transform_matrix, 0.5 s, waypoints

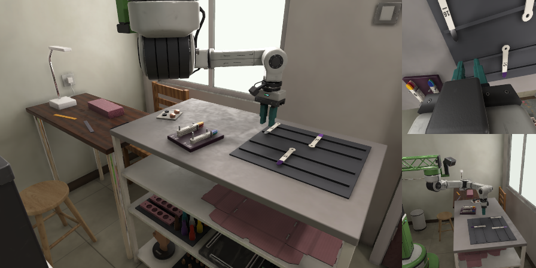R 764 -63 942, 0 0 -100, -10 -100 0, 24. Base. Camera -81 -412 1321, 71 56 -44, 61 -79 -1
matrix: 0.995 -0.097 -0.003 0.764 -0.097 -0.995 0.003 -0.063 -0.003 -0.003 -1.000 0.942; gripper: 0.024
base: 0.000 0.000 0.000

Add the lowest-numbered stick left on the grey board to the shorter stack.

matrix: 1.000 -0.019 0.009 0.863 -0.019 -1.000 0.000 -0.209 0.009 0.000 -1.000 0.926
